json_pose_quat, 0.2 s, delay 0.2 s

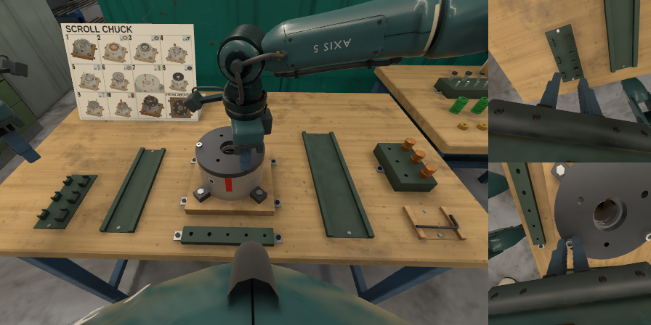R 417 9 1005, -1 -1 -100, 99 14 -1, 10. L 409 443 1027, 1 0 -100, -49 -87 -1, 29. Base. Head 2 47. Camera 109 2 1331, 68 2 -73, 3 -100 0
{"right": {"position": [0.417, 0.009, 1.005], "rotation": [0.000, -0.655, -0.756, 0.004], "gripper": 0.010}, "left": {"position": [0.409, 0.443, 1.027], "rotation": [0.003, -0.967, 0.254, -0.006], "gripper": 0.029}, "base": [0.000, 0.000, 0.000], "head": [0.028, 0.820]}

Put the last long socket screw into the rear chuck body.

{"right": {"position": [0.417, 0.009, 1.004], "rotation": [0.000, -0.504, -0.864, 0.004], "gripper": 0.020}}
